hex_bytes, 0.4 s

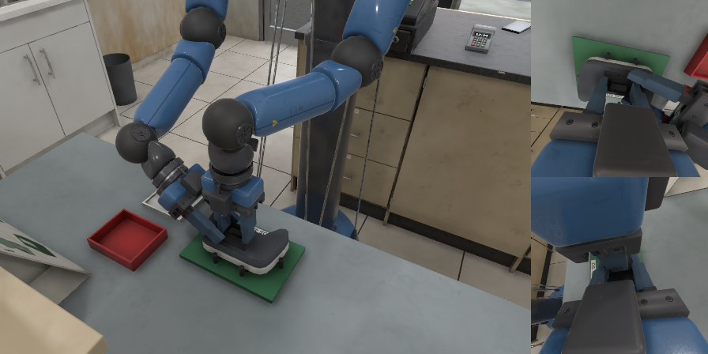R -78 530 490, 71 57 -41, -49 -1 -87, 42. L -55 522 478, 0 100 0, -87 0 50, 42. Base. Camera 1472, 0 64 77, 100 0 0

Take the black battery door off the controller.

8008008008008008008B87FC801803800800800FA2800800800
